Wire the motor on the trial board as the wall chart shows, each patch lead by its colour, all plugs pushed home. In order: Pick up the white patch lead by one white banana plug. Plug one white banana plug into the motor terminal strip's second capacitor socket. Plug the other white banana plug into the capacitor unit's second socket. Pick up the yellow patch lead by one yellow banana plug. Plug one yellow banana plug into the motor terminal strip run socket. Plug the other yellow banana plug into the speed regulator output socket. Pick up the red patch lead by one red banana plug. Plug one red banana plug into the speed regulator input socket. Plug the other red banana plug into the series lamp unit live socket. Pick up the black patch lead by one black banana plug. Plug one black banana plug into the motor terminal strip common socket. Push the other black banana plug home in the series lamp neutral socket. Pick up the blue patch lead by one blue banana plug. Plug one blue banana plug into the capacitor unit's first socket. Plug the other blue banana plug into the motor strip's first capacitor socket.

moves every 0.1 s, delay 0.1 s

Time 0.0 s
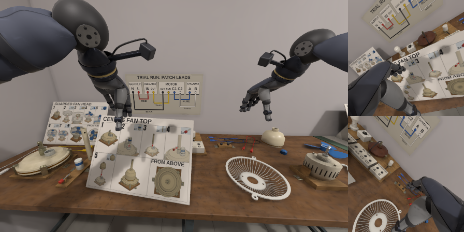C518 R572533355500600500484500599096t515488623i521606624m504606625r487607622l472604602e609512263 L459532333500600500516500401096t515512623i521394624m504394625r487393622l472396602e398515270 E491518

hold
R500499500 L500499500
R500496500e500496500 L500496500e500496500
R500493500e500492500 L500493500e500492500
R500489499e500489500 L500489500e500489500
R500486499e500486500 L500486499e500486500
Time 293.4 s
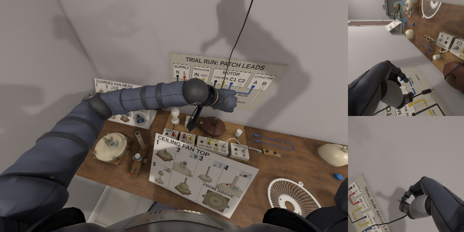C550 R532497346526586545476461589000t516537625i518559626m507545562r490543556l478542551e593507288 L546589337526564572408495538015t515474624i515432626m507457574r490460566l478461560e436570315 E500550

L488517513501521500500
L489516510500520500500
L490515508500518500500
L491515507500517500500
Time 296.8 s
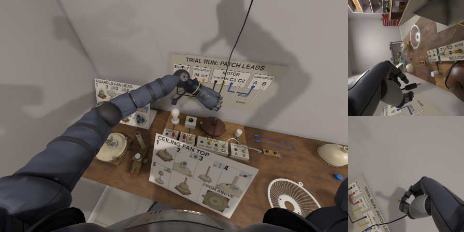C550 R532498346526586545476461589000t516537625i518559626m507545562r490543556l478542551e593507288 L548604350565564541449497586010t515471624i515436626m507457574r490460566l478461560e439578313 E500550

Lt500497500i500506500
Lt500497500i501506500
Lt500496500i501506500
Lt500498500i501505500
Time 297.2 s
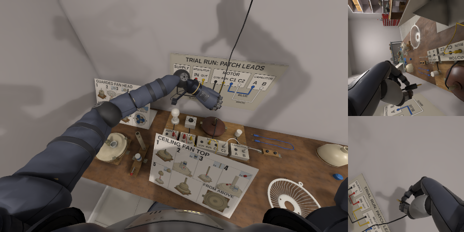C550 R532498346526586545476461589000t516537625i518559626m507545562r490543556l478542551e593507288 L548604350565564541449497586003t515468624i516442626m507457574r490460566l478461560e439578313 E500550

Lt501494498i501507497l500500499
Lt501488496i502513494m500500497r500500497l501500497
Lt502482494i503517492
Lm500500497r500500497l501499497
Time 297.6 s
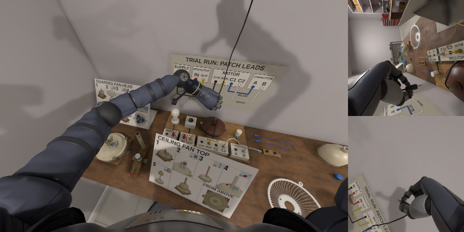C550 R532498346526586545476461589000t516537625i518559626m507545562r490543556l478542551e593507288 L548604350565564541449497586002t515467624i516445625m507457572r490460564l479461558e439578313 E500550

Lm500500497r500500497l501500497
Li502516494m500500497l500500498
Lt503483494m500500497r500500497l500500498
hold
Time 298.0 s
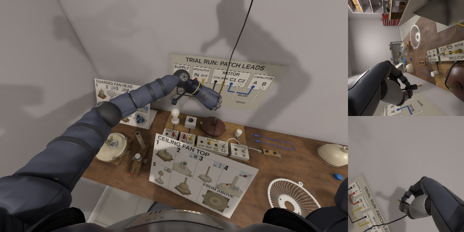C550 R532498346526586545476461589000t516537625i518559626m507545562r490543556l478542551e593507288 L548604350565564541449497586001t514467624i516445625m507457569r491460561l479461555e439578313 E500550

Lm500500497r500500497l500499498
hold
hold
R501502500499500501500 L493498498m500500497r499499499l500499498
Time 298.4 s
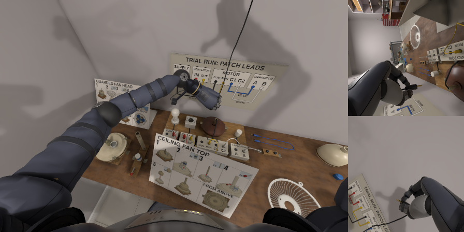C550 R532498346526586545476461589000t516537625i518559626m507545562r490543556l478542551e593507288 L548604350565564541449497586001t515466624i516444626m507456566r491460558l479460553e439578313 E500550

R503504500498500502500 L484496496502501501500
R505509500497500503500 L472495494503502501500e472497499
R507513499497500504500 L462494492504502500500m500499499r500499499e461498496
R507518497496500505500 L454494491504502500500e455500492
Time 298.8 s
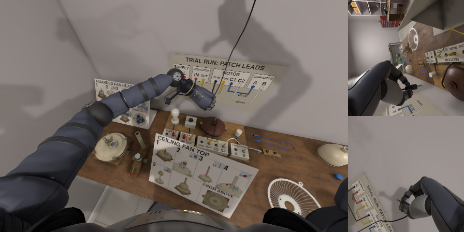C550 R534501346523588542478463590000t516537625i518559626m507545562r490543556l478542551e595508288 L539602348565563542450494587001t515466624i516444626m507456563r490459557l478459551e432577313 E500550

R506523496495499505500 L450494491504502500500e454501488
R506527495494500506500 L447495492503502500500r500498499e453501484
R505531494492501506500 L446497493502502500500e456501482
R503535494491501506500 L446499494e458501479
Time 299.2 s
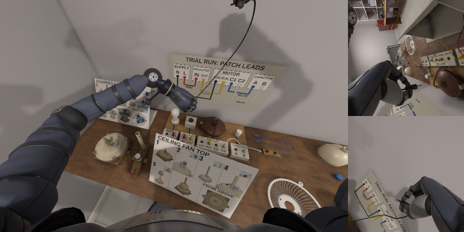C550 R537512344515593535480468593000t516537625i518559626m507545562r490543556l478542551e601515288 L517599345566560544452489587001t515466624i516444626m507455563r490457556l478459551e411578308 E500550

R500539493490502506500 L446500494500502500500e461501477
R498544492488503506500t504518493 L446501495499502500500e464501476
R496547491486504506500 L447503497498502499500e467501475
R494550490485505505500 L450505498497501499500e472501476
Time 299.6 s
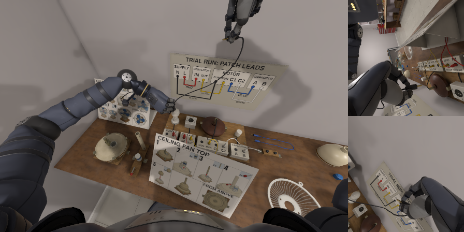C550 R536530340507598519486482597000t517537625i518559626m507545562r490543556l478542551e606522289 L493600342567560542454489588001t515466624i516444626m507455563r490457556l478459551e394578298 E500550

R492551490484506504500 L454507499496501499500e476499478
R490551491484507504500 L458508499496501499500e481500481
R489551491485507504500 L461508499497501499500e485501483
R488551491485507503500 L465509500496501499500e488501486
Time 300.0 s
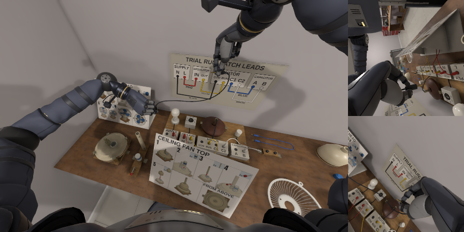C550 R532553335501600495496505600000t517537625i519559626m507545562r490543556l478542551e606530292 L473603341569561538455494589001t515466624i516444626m507455563r490457556l478459551e383578288 E500550

R487551491484507502500 L469509500496501499500e491500489
R486551491484508502500 L472510500496501499500
R485551491485509501500 L474510500496500499500
R485551491485509500500 L477511500497500499500t504483494
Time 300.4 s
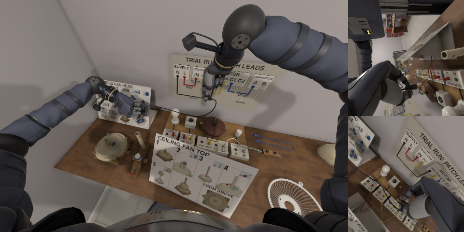C550 R526575330495596472507528596000t517537625i519559626m507545562r490543556l478542551e603539297 L460607341571562534456500590001t515466624i516444626m507455563r490457556l478459551e378579282 E500550

R484550492485509500500 L479511500497501499500
R483550492485510500500 L481510500496501499500
R483550492486511499500e483524512 L483511500496501499500
R484546493487510499500e483520510 L487510500497501499500
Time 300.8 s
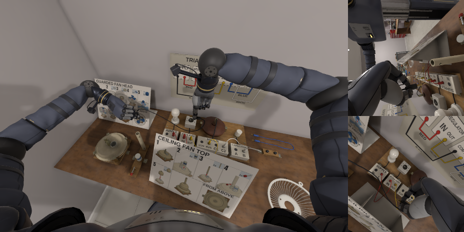C550 R518597326490587452521549584000t517537625i519559626m507545562r490543556l478542551e597550304 L451611341572562530457506590001t516466624i516444626m507455563r490457556l478459551e377580280 E500550

R486540494488509499500 L490509499
R489532495490508499500 L493507499499500499500
R492523496492506500500 L495505499
R495513498496504500500 L498503499499501500500
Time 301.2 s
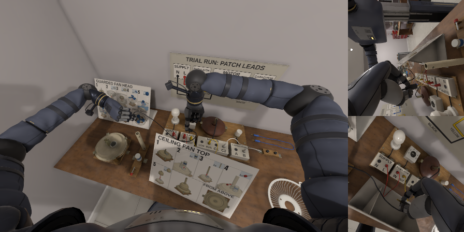C550 R513613323484578439532563571000t517537625i519559626m507545562r490543556l478542551e590559307 L446615341574562528458509590001t516466624i516444626m507455563r490457556l478459551e377581279 E500550

hold
Rt502518494
hold
hold
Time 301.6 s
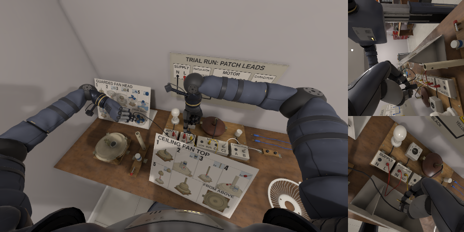C550 R511615322482576438534564569000t517537625i519559626m507545562r490543556l478542551e588561308 L446615341574562527459510591001t516466624i516444626m507455563r490457556l478459551e377581279 E500550

B500500498
B500500490
B500500475
R502500500 B500500460
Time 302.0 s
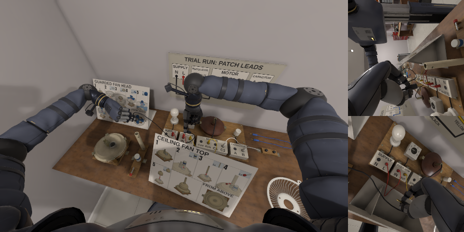C550 R512615323483576438534564569000t516537625i519559626m507545562r490543556l478542551e588561309 L446616341574562527459510591001t516466624i516444626m507455563r490457556l478459551e377581278 E500550

L503499500 B500500448
B500500439
L502500500 B500500432
L501500500 B500500428
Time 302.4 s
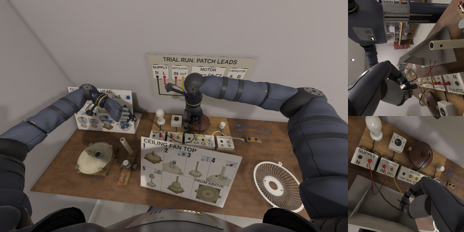C550 R512615323482576438534564569000t516537625i519559626m507545562r490543556l478542551e586561310 L446615341574562527459510591001t516466624i516444626m507455563r490457556l478459551e375581276 E500550

R501500499 B500500428
B500500431
B500500437
B500500446
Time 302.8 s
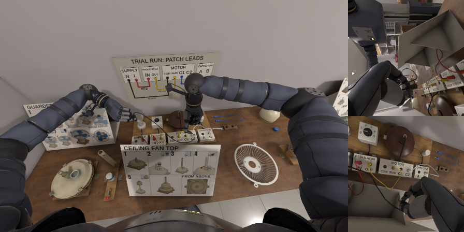C550 R512615322482576438534564569000t516537625i519559626m507545562r490543556l478542551e586561310 L446615341574562527459510591001t516466624i516444626m507455563r490457556l478459551e375581276 E500550

R498499500 B500500458
L498500499 B500500471
B500500485
R498500500 L497500499
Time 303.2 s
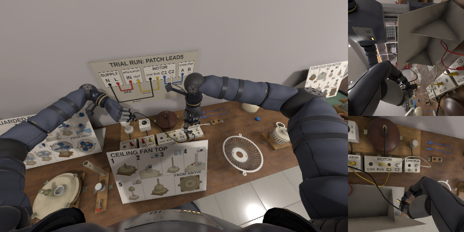C550 R512615323482576438534564569000t516537625i519559626m507545562r490543556l478542551e587561308 L446615341574562527459510591001t516466624i516444626m507455563r490457556l478459551e376581278 E500550

hold
Lt502484494
hold
hold
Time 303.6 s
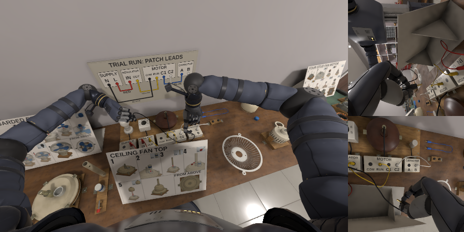C550 R512615323482576438534564569000t516537625i519559626m507545562r490543556l478542551e588561308 L446615341574562527459510591001t516466624i516444626m507455563r490457556l478459551e377581279 E500550

R498493499499502502500 L508507500499500503500
R493486499499504504500 L516515500499501506500
R488480499498506504500 L524522500499501507500
R484477498497507504500 L530527500500500507500
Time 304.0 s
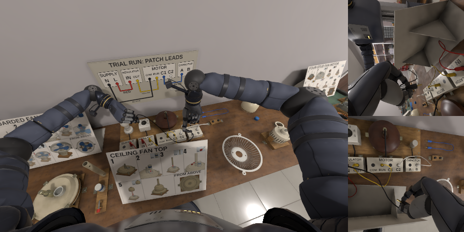C550 R509611322477575438534566567000t516537625i519559626m507545562r490543556l478542551e588560308 L450620341570566526459508591001t516466624i516444626m507455563r490457556l478459551e378582281 E500550

R478474499498509503500 L535533499501499505500
R473472500498510501500 L537536498502499502500e516516508
R471472501498511499500 L535539497502499497500e517520505
R471474502499511498500 L532540498503499494500e519524502
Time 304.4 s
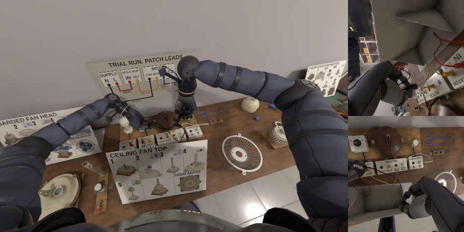C550 R499600322466572439541569559000t516537625i519559626m507545562r490543556l478542551e582556311 L466635340567570527458505591001t516466624i516444626m507455563r490457556l478459551e385589285 E500550

R476480502500509497500 L526539498502500494500e519524500
R483486502500507497500 L518535498501500494500e518521499
R491492501 L510529499501500496500e513516499
R496496501501502500500 L504521500
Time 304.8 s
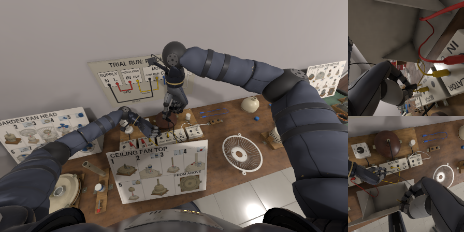C550 R489592324462573444551567553000t516537625i519559626m507545562r490543556l478542551e572551314 L476652339573563529458507591001t516466624i516444626m507455563r490457556l478459551e394599286 E500550

L501511500
hold
L500500499
hold
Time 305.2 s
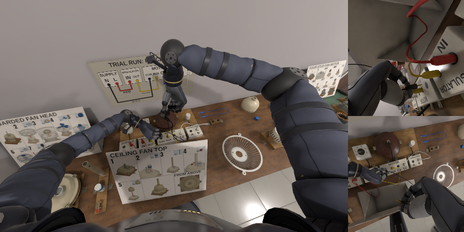C550 R488591324461574445552567553000t516537625i519559626m507545562r490543556l478542551e571550314 L477655340573562529459507591001t516466624i516444626m507455563r490457556l478459551e396601286 E500550

L500500500
hold
L500502501500500499500
L499504502
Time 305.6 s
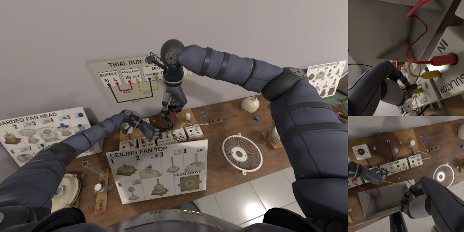C550 R489591324461574445552567553000t516537625i519559626m507545562r490543556l478542551e571550314 L477655340573562529459507591001t516466624i516444626m507455563r490457556l478459551e396601285 E500550

L499506502
L499506502
L499506501
L500505500
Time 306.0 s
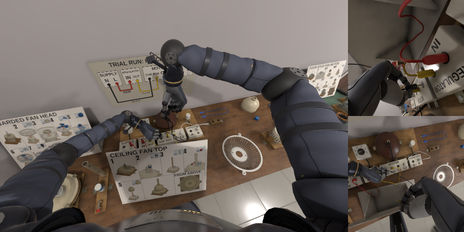C550 R489591324461574445552567553000t516537625i519559626m507545562r490543556l478542551e571550314 L476658341573561529459507591001t516466624i516444626m507455563r490457556l478459551e398602286 E500550

L500504500
L500503500
hold
hold
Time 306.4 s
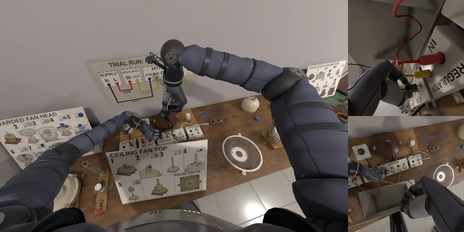C550 R489591324461574445552567553000t516537625i519559626m507545562r490543556l478542551e571550314 L476659341573561529459507591001t515466624i516444626m507455563r490457556l478459551e399603286 E500550

L500502500t502483494i503518492
L500505500t504472488i506529485m500500501r500500501l500500501
L499508501t505463481i508537477
L498509502499500500500t506463481
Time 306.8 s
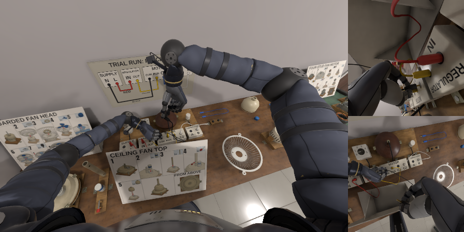C550 R489591324461574445552567553000t516537625i519559626m507545562r490543556l478542551e571550314 L476660341574561529459507591000t514465623i516444625m507455563r490457556l478459551e399603286 E500550

L498509502t507463481i508537477m500500499r500500499
L499507503l500499499
L500508503499499500500
hold
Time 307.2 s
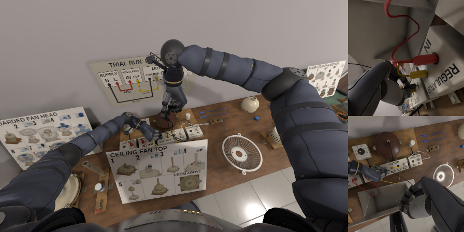C550 R489591324461574445552567553000t516537625i519559626m507545562r490543556l478542551e571550315 L476661342574561528459508591000t513464623i516443626m507455563r490457556l478458551e400604287 E500550

L499507502499500501500t508465482
L497507501499500501500
L496508500
L496508502498500501500
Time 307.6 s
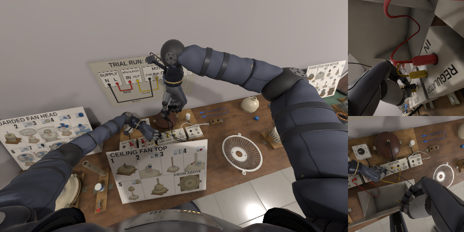C550 R488591324461574445552567553000t516537625i519559626m507545562r490543556l478542551e571550315 L475661341575561528459510591000t513464623i516443626m507455563r490457556l478458551e401604287 E500550

L497506504498500500500
L499507505
L501507504499499501500
L502507503498499501500t508467482i509540476
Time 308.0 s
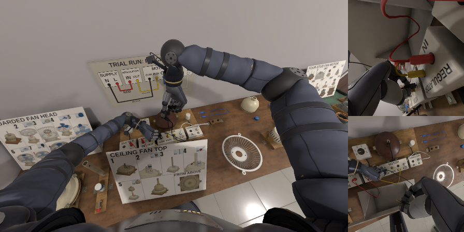C550 R489591324461574445552567553000t516537625i519559626m507545562r490543556l478542551e571550315 L475662342575560526459512590000t513462623i516442626m507455563r490457556l478458551e402605288 E500550

L503507502
L503507500499500500500
L502508498
L502508498499500501500
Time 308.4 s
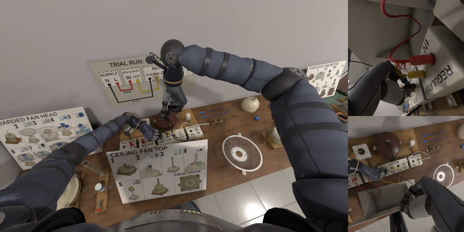C550 R489591324461574445552567553000t516537625i519559626m507545562r490543556l478542551e571550315 L476662342576560525459514590000t513462623i516442626m507455563r490457556l478458551e403605288 E500550

R501500501 L500507498t510468483i510541475
L499507499
L498508501
hold
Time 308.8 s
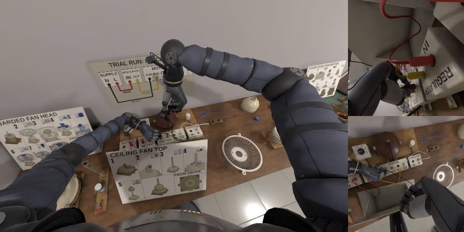C550 R489591324461574445552567553000t516537625i519559626m507545562r490543556l478542551e571550314 L475662341576560525459514590000t513462623i516442626m507455563r490457556l478458551e402605287 E500550

L500508502
hold
Lt506466482i509542476
L501505501
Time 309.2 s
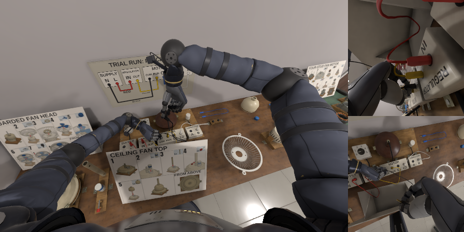C550 R489591324461574445552567553000t516537625i519559626m507545562r490543556l478542551e571550314 L475663342576560525459515590000t514462623i516442626m507455563r490457556l478458551e403605288 E500550

hold
hold
Lt507466482i509543475
L500500501500500500500
hold
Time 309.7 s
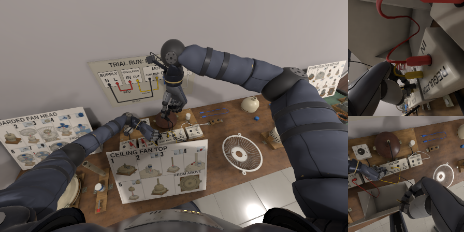C550 R489591324461574445552567553000t516537625i519559626m507545562r490543556l478542551e571550314 L475663342576560525459515590000t512461622i516441627m507455563r490457556l478458551e403605288 E500550

hold
hold
L500500500500500500500
hold
hold
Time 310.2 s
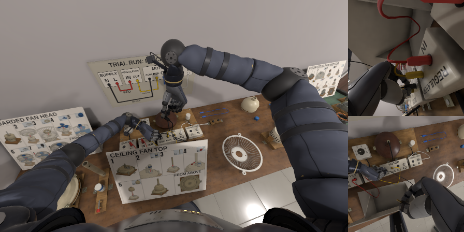C550 R489591324461574445552567553000t516537625i519559626m507545562r490543556l478542551e571550314 L475663341576560524459515590000t513461623i516441627m507455563r490457556l478458551e403605287 E500550

hold
L500500500
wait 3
Lt505472487i507537482
Lt502489496i502515495
Lt500501500i500499500
Lt500501500i500497500
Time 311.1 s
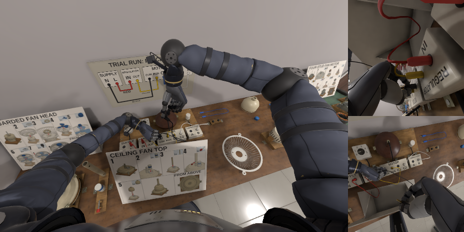C550 R489591324461574445552567553000t516537625i519559626m507545562r490543556l478542551e571550314 L475662341576560524459515590000t513463623i516442627m507455563r490457556l478458551e403605287 E500550

Lt500502500i500496500
Lt500503499i500497499
Lt501510500i499491498m500500502r500501502l500501501
Lt501508501i499494499m500501507r500502506l501503503
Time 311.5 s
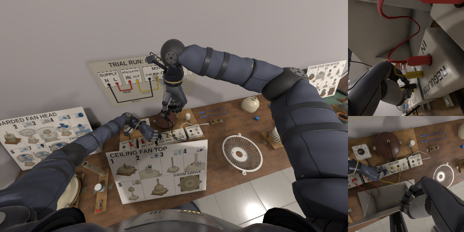C550 R489591324461574445552567553000t516537625i519559626m507545562r490543556l478542551e571550314 L475663341576560524459515590004t513465623i516437627m507455563r490457556l478458551e403605287 E500550

Lt502506502i500497500m500501505r500502504l501502506
Lt501502501m499501507r500503504l501501504
L500499499m500502504r500502504l500500502
L495496496501501502500m500501504l500500502
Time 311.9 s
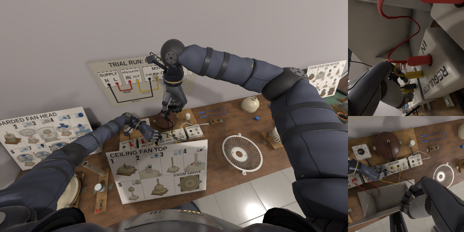C550 R489591324461574445552567553000t516537625i519559626m507545562r490543556l478542551e571550314 L475663341576560524459515590014t514473624i515432626m507457569r490460561l478460556e403605287 E500550

L490492493501501503500m500500502
L486482488501503504500r500499502
L485472484501505504500m500499501l500500502
L485462482501507504500m500499501
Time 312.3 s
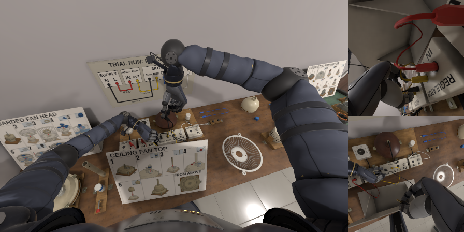C550 R489591324461574445552567553000t516537625i519559626m507545562r490543556l478542551e571550314 L471658338574563523461512591013t515473624i516432626m506458573r490461564l478460557e397603285 E500550

L487457481501508505500m500499501e475476496
L490454480500509505500m500499501r500500501e478475498
L492454480500510504500l501501501e482477498
L493454479501510504500e486478500
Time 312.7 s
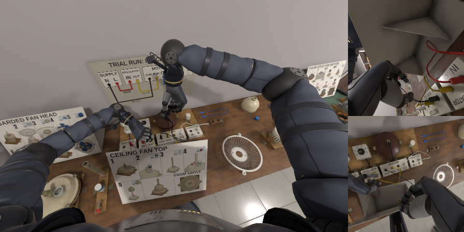C550 R489591324461574445552567553000t516537625i519559626m507545562r490543556l478542551e571550314 L465640330571568517470508595014t515473624i516432626m507457574r490460566l478460559e386593282 E500550

L494453479501510505500
L496452480502511505500
L498452480502511504500
L500453480502510504500
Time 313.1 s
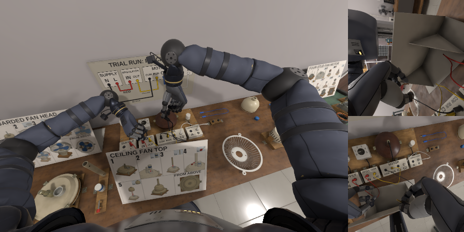C550 R489591324461574445552567553000t516537625i519559626m507545562r490543556l478542551e571550314 L463620320568573508485503599014t515473624i516432626m507456574r490460566l479461560e380584282 E500550

L501453480503510504500e497479507
L502453480504511504500e500478510
L504453479505511504500e503479512
L506453479506511505500e507480515
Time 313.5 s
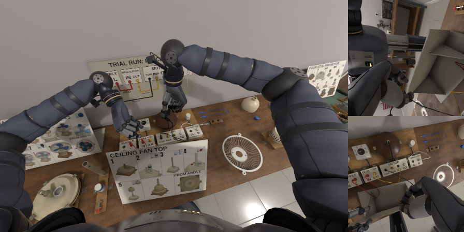C550 R489591324461574445552567553000t516537625i519559626m507545562r490543556l478542551e571550314 L462599311564577502500498600014t515473624i516432626m507456574r490460566l479461560e379575285 E500550

L508454479507511505500e510479517
L512454479509510505500e514475520
L515455479511510506500e517469522
L519458479515509508500
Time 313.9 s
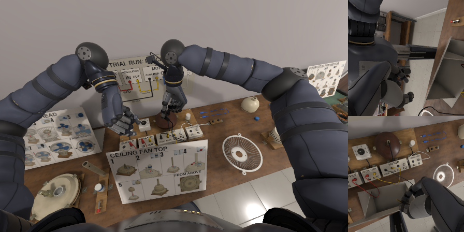C550 R489591324461574445552567553000t516537625i519559626m507545562r490543556l478542551e571550314 L466579302558582502517486598014t515473624i516432626m507456574r490460566l479461560e383565292 E500550

L524463481519507509500
L527474485521503510500
L527486491522500510500
L526499496522497511500
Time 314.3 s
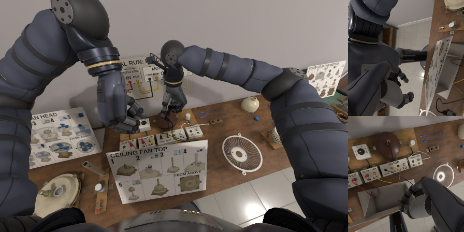C550 R489591324461574445552567553000t516537625i519559626m507545562r490543556l478542551e571550314 L475564294546586520530464588014t515473624i516432626m507456574r490460566l479461560e395548303 E500550

L524508501521494512500e533461509
L522515505520492512500e532458503
L521520508520491512500e537466504
L519525511519489513500e543477507
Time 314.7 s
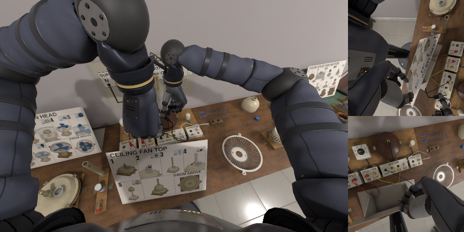C550 R489591324461574445552567553000t516537625i519559626m507545562r490543556l478542551e571550314 L485566296528582550532443575014t515473624i516432626m507456574r490460566l479461560e410531307 E500550

L517529514518488513500e546479504
L515531516517489513500e546477499
L511530518515490513500e545485499
L507527518511492510500
